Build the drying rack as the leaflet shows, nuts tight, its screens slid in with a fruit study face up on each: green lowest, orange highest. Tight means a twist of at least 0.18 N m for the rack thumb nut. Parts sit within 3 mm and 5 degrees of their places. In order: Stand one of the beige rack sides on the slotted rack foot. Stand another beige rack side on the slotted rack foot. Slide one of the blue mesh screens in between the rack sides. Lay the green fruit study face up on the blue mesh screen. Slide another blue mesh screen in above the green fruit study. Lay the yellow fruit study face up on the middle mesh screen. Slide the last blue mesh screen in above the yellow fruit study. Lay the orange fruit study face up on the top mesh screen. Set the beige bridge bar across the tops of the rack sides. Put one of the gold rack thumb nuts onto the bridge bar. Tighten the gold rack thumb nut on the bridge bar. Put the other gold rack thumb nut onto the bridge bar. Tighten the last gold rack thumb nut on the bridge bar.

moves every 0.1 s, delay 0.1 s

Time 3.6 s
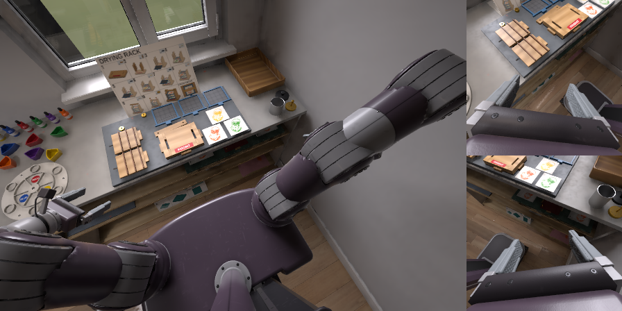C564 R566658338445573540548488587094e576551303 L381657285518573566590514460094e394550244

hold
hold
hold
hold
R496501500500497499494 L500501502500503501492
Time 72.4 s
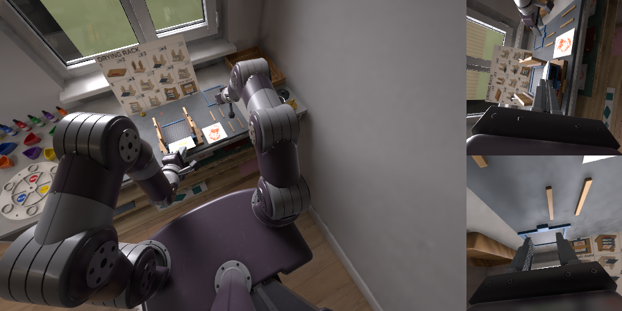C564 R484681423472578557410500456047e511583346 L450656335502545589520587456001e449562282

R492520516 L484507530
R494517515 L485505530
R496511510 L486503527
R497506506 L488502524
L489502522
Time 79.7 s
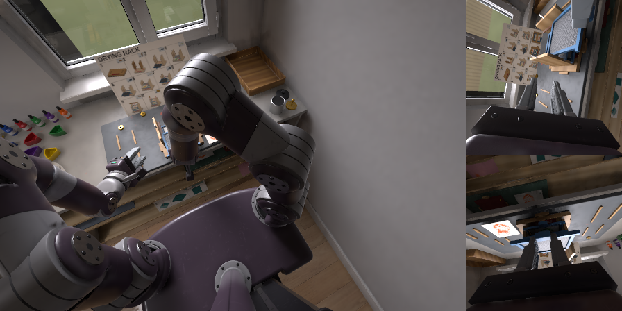C564 R450661337472581552411499455027e490550296 L412649325501544590521587456030e418555266

R487503528503500502500
R491502523
R493501517
R495501513
R498500507
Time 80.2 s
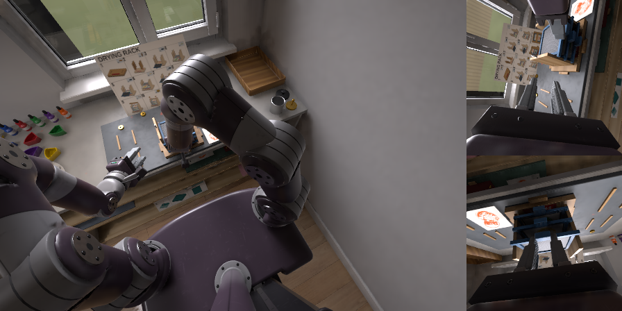C564 R443662352471578556411499455027e486555303 L412649325501544590521587456030e418555266

R500500502
hold
hold
R501501500499499499500
R501501500498499499515
hold
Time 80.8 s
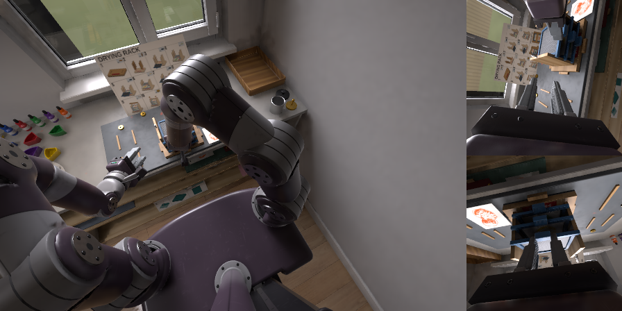C564 R442662353471578556411500454027e485556304 L412649325501544590521587456030e418555266

hold
hold
R502499497
R508496486500500500500
R515492478501499500492 L504502500
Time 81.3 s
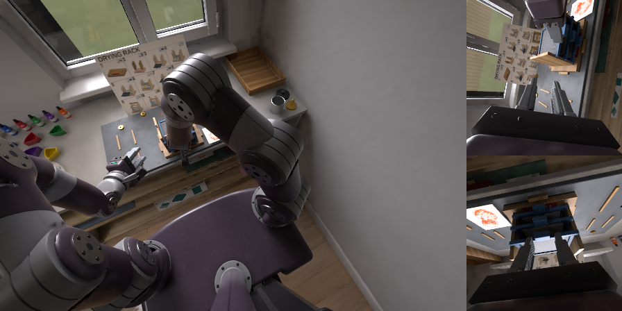C564 R443663353471579554411499454042e486555304 L412649325501544590521587456030e418555266

R525491490505492501500 L520517503
R533493507509485502493 L538534508
R538496516509482500500 L550538514
R539496517507483498492 L556533517
R539496516505485497500 L558522520500500501500
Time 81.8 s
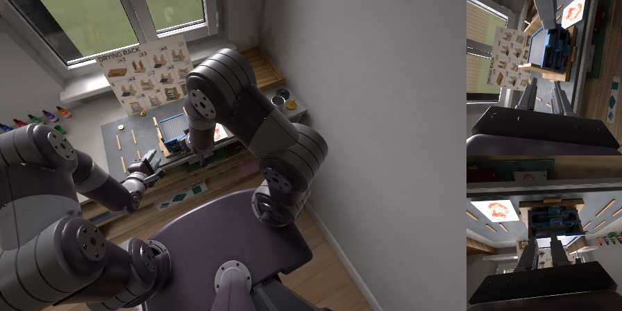C564 R456659352460573556421504439027e497552304 L425661329501544590521588457030e424566279

R538497515504486496492 L560514522
R533501519504486496500 L560509523
R527507525505485496496 L561507525
R515513531508481496500 L559508529
R504518533511477495495 L556511531
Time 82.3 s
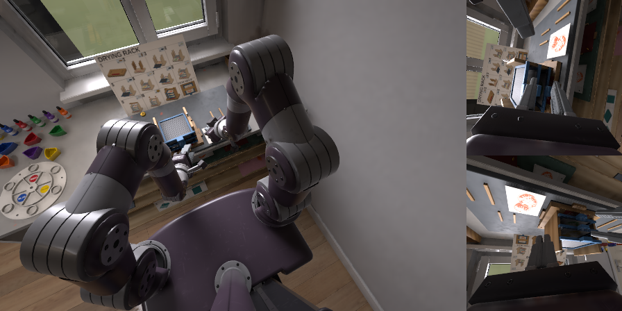C564 R474660362450571549442514420003e512553315 L455669343500544590521588457030e456575290

R494522531509473493500 L547518537500501500500
R488523528506469490500 L537522540
R485524527504467487500 L520515526
R486525526503465484500 L507504508
R487525525502464482500 L501499499
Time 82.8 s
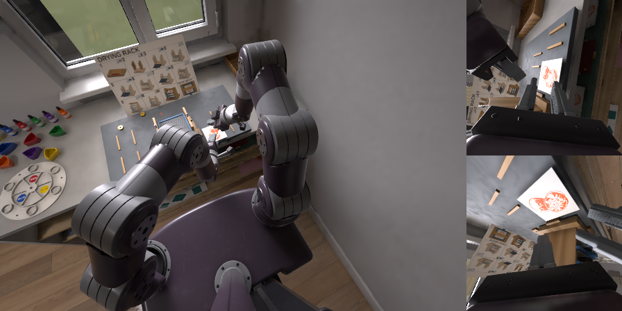C564 R471672378439574528492530405000e513566334 L476678362500544590520588457030e471585293

R490525524502465482500
R496523515502478488500
R499518505
R499509499
R499502497
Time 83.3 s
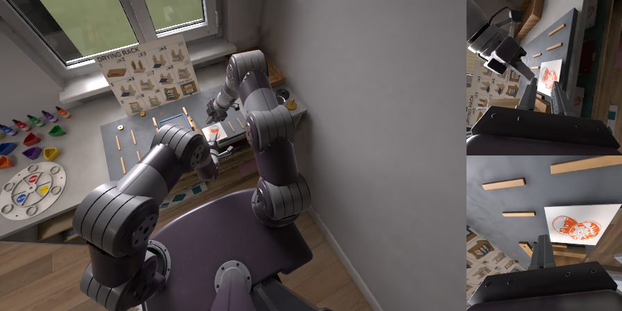C564 R468685388451587503543528414000e508580346 L477678362501544590520588457030e471585293

hold
hold
hold
hold
R499498498 L499499498
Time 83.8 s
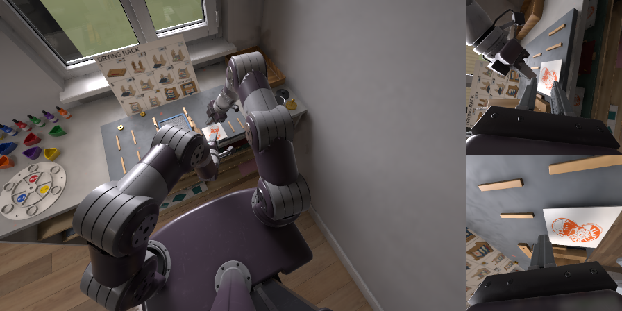C564 R467686388450587504542528414000e508580346 L477678362501544590520588457030e471585294

R498498498 L498499498
hold
hold
hold
R500500498
R499502497
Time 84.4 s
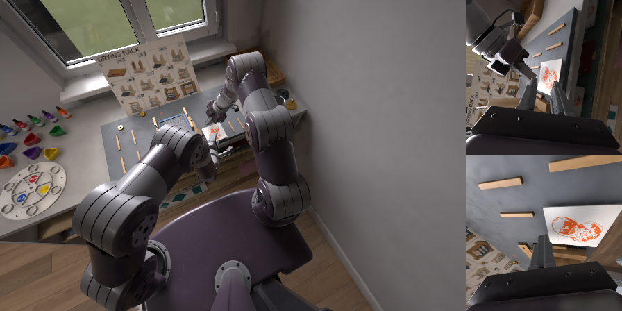C564 R467686388450587504542528414000e508580346 L476678362501544590520588457030e471585294

R499503497
R499504497501500500500
R499504497
R499503498
R500502499
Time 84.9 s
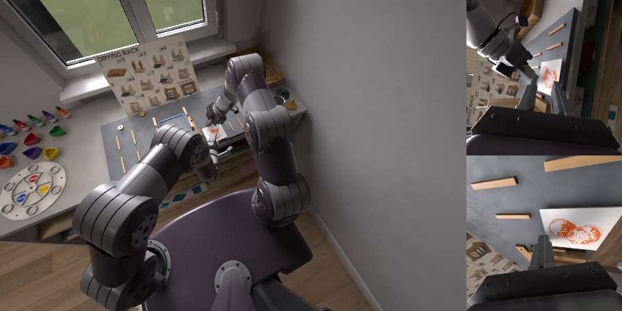C564 R467688387450587505542529414000e507581346 L476678362501544590520588457030e471585294

R500502499
R500503499
R500503498
R500502498
R500499499
